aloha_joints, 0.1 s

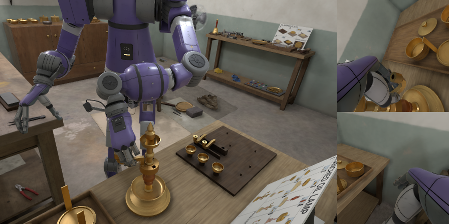R joints -10 27 0 134 7 -70 66, 358 -242 927, 26 33 -91, 79 -62 0, 96, tips 15 -12 123, 21 106 124, 4 106 125, -13 107 122. L joints 67 19 -76 86 17 -97 66, 514 95 925, -8 35 -93, -98 -21 1, 5, tips 15 -34 124, 24 -55 125, 7 -54 125, -10 -43 56. Torso joints 524. Base. Camera 1003 184 1365, -87 1 -49, -2 100 7
[1.169, 0.326, -1.329, 1.500, 0.298, -1.689, 1.159, 0.05, 0.015, -0.034, 0.124, 0.024, -0.055, 0.125, 0.007, -0.054, 0.125, -0.010, -0.043, 0.056, -0.167, 0.463, 0.006, 2.340, 0.114, -1.225, 1.147, 1.00, 0.015, -0.012, 0.123, 0.021, 0.106, 0.124, 0.004, 0.106, 0.125, -0.013, 0.107, 0.122, 0.524, 0.000, 0.000, 0.000]

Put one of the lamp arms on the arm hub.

[1.163, 0.323, -1.331, 1.490, 0.292, -1.678, 1.162, 0.00, 0.015, -0.052, 0.118, 0.022, -0.048, 0.123, 0.006, -0.044, 0.120, -0.010, -0.042, 0.056, -0.167, 0.463, 0.006, 2.340, 0.114, -1.224, 1.147, 1.00, 0.015, -0.012, 0.123, 0.021, 0.106, 0.124, 0.004, 0.106, 0.125, -0.013, 0.107, 0.122, 0.524, 0.000, 0.000, 0.000]
